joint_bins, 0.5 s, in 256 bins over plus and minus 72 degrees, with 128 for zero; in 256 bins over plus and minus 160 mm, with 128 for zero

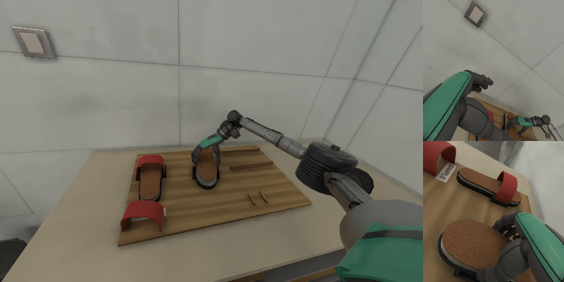R joints 84 52 -72 56 114 -76 -59, 602 -333 864, -13 6 -99, 50 87 -1, 76, tips 15 2 124, 21 92 126, 4 93 126, -13 91 122, -27 90 109. L joints 58 35 -4 101 86 -73 61, 566 156 1194, -2 -97 -23, -100 2 3, 96, tips 15 12 123, 21 -106 124, 4 -106 125, -13 -107 122, -28 -104 102. Torso joints 202. Head -31 21. Camera 160 -48 1275, 72 -49 -49, -51 -85 9

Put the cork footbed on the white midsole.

127 127 128 127 128 127 125 161 128 128 128 128 128 128 128 128 128 128 128 128 128 128 128 128 128 128 128 128 128 128 255 128 128 128 128 128 128 128 128 128 128 128 128 128 128 128 128 128 128
